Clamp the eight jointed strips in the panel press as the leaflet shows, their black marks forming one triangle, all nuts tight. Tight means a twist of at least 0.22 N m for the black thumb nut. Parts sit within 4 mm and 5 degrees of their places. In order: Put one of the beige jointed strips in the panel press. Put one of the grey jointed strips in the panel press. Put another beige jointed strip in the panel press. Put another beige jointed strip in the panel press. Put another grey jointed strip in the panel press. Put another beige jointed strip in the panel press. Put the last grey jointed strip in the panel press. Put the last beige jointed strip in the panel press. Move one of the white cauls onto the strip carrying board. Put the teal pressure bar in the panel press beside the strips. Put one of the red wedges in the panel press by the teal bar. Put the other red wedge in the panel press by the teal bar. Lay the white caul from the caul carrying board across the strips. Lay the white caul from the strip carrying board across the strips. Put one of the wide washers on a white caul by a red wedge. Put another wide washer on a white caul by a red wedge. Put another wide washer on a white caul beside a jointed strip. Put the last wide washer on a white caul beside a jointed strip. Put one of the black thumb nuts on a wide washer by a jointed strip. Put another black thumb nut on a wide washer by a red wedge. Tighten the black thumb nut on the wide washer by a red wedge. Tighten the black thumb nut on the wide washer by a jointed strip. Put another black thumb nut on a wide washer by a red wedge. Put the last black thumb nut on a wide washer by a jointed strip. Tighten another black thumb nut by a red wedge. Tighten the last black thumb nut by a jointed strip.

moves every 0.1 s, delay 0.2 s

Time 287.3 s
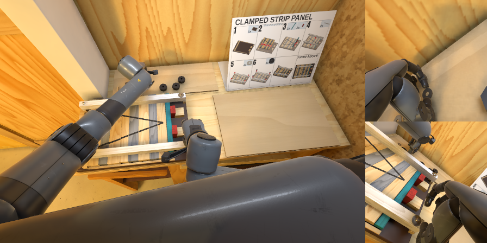C564 R504643304498600499493500600019t517522608i526571609m506543574r487540566e593608256 L452669391501600500514500401009t517473608i525438609m506456575r487460567e434598282 E488563

Lt500498499i500502498m500500499r500500499
L499500500t501497498i500503497m500500497r500500497
L499497499i500503498
L500492500t501496498i500505498m500500497r500500497
L500485500t500497499m500500497r500500497
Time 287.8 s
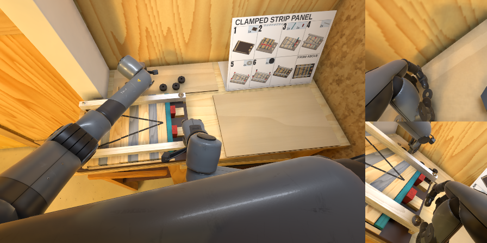C564 R504643303498600499493500600019t517522608i526571609m506543574r487540566e593608256 L452669391501600500514500401009t517472608i525439609m506456574r487460566e434598282 E488563

L501479498500499500500m500500497r500500497
L504472485500494500500e482508487
L508468468500488500500m500500497r500500497e480516476
L512476451499481500500e489523467
L514486441499476499500
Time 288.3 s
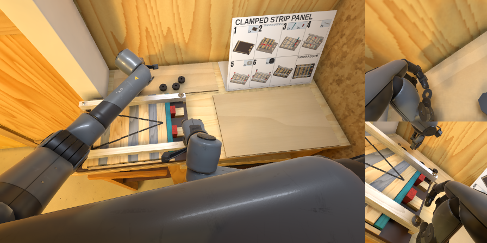C564 R504643303498600499493501600019t517522608i526571609m506543574r487540566e593608255 L453660388501600500518500402008t517472608i525439609m506456569r487460561e429600278 E488563

L511491437499473500500t501497499i500502500m500499498r500499499
L504492440499473500500t500499501i500500502m500500508r500500508
L499496464499482500500t500497501i500503502
L499499488t500496501i500503501
Lt500495500i500505500
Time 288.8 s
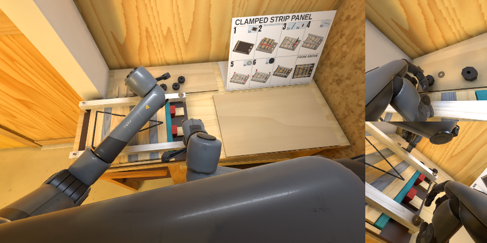C564 R504643304498600499493500600019t517522608i526571609m506543574r487540566e593608256 L457650356502600501560500420002t517468607i525444608m506456570r487460563e428613258 E488563

L500501501t500495500i500504500
Lt500496500
Lt500496500
L500496500t500503500i501493500
L499486503500502500500t500509500i501488500
